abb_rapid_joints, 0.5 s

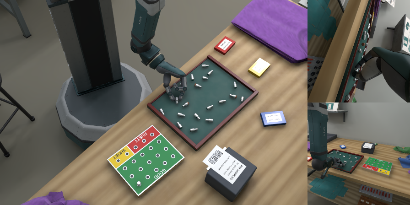R joints -26 87 106 -77 -65, 515 197 19, 78 -22 -58, 30 95 4, 4, tips 14 32 124, 16 59 125, 6 44 73. Torso joints 840. Camera 1164 -145 1133, -50 19 -84, 38 93 -1
MoveAbsJ [-26.2,87.3,105.6,-76.8,-65.0], vmax, fine, tool0;
g_MoveTo 4.4;
Set_thumb [13.9,31.9,124.0];
Set_index [15.7,59.0,125.4];
Set_middle [6.5,43.6,72.9];
Set_torso [839.7];

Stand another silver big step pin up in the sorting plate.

MoveAbsJ [-26.2,87.5,105.3,-76.5,-64.8], vmax, fine, tool0;
g_MoveTo 0.0;
Set_thumb [14.9,34.9,123.9];
Set_index [15.7,54.2,125.4];
Set_middle [6.5,43.6,73.9];
